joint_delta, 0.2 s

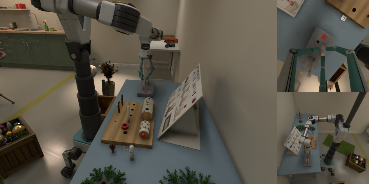R joints 78 5 -103 88 -101 76 76, 391 138 98, -1 0 -100, -99 -17 1, 24, tips 0 -19 199, 16 9 199, -16 9 199. Torso joints 483. Base. Camera 649 -829 511, -26 85 -46, 95 30 1

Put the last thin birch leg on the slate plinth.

R500500500500500500500503t500499501i502501501m499501500 B500500500
